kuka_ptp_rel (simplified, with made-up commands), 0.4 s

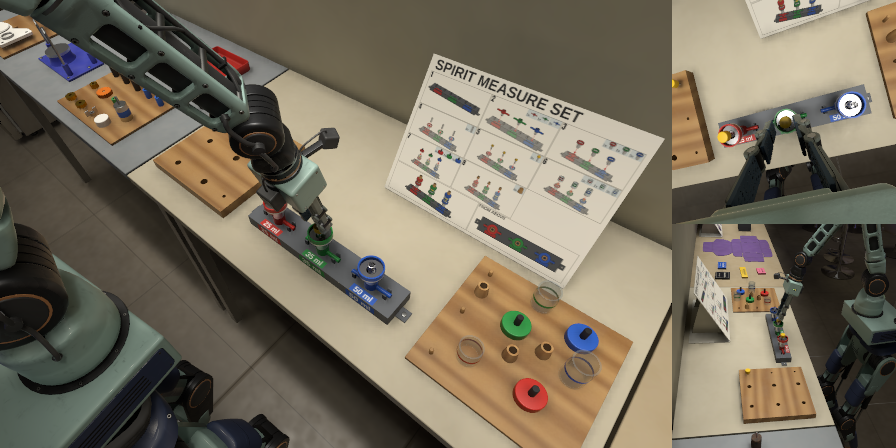R joints 20 13 -4 135 25 18 -38, 410 -128 992, 28 1 -96, -14 -99 -5, 33. Torso joints 422. Base. Camera 49 -462 1587, 49 38 -78, 55 -83 -6

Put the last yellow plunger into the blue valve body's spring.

PTP_REL {A1 -14.26, A2 2.30, A3 -4.55, A4 -7.80, A5 -11.66, A6 7.14, A7 21.30}
GRIP(35.5)
